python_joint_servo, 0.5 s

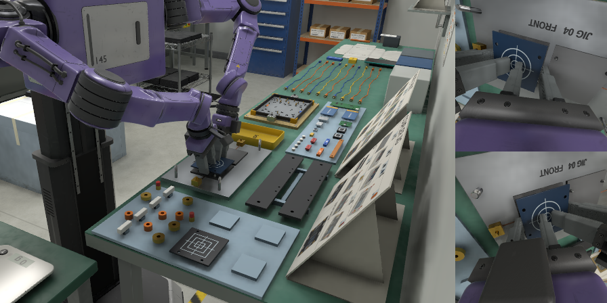R joints 75 4 70 101 -93 -63 -70, 300 143 48, -5 32 -94, -15 93 33, 32. L joints 105 78 30 137 -105 -47 84, 290 212 47, 5 -33 -94, -15 93 -33, 33. Torso joints 821. Base. Camera 931 -688 597, -50 75 -44, 82 58 4
right.servo_j([1.314, 0.076, 1.221, 1.758, -1.627, -1.095, -1.222])
right.gripper.move(0.032)
left.servo_j([1.835, 1.362, 0.529, 2.394, -1.833, -0.815, 1.471])
left.gripper.move(0.033)
torso.move(0.821)
base.move(0.000, 0.000, 0.000)

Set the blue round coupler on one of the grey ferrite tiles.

right.servo_j([1.302, 0.076, 1.216, 1.755, -1.646, -1.076, -1.227])
right.gripper.move(0.030)
left.servo_j([1.814, 1.343, 0.532, 2.387, -1.860, -0.780, 1.484])
left.gripper.move(0.030)
